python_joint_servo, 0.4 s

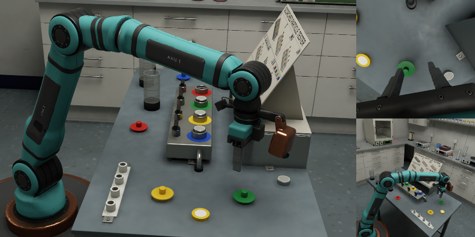R joints -4 18 80 0 82 1, 833 57 88, 0 1 -100, -6 100 1, 54. Base. Camera 1331 -956 753, -51 74 -44, 81 58 2
arm.servo_j([-0.073, 0.306, 1.397, 0.005, 1.438, 0.010])
arm.gripper.move(0.054)
base.move(0.000, 0.000, 0.000)

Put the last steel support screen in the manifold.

arm.servo_j([-0.166, 0.452, 1.215, 0.003, 1.473, 0.018])
